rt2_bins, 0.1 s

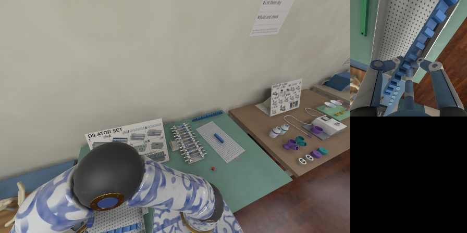R 117 446 135, 9 -5 -99, -99 12 -10, 11, tips 0 -19 147, 8 7 143, -9 7 143. Base. Camera 17 123 768, 67 -25 -70, -34 -94 0

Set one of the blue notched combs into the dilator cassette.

0 124 129 120 127 129 135 255 128 128 128 128 128 128 128 128 128 128 128 128
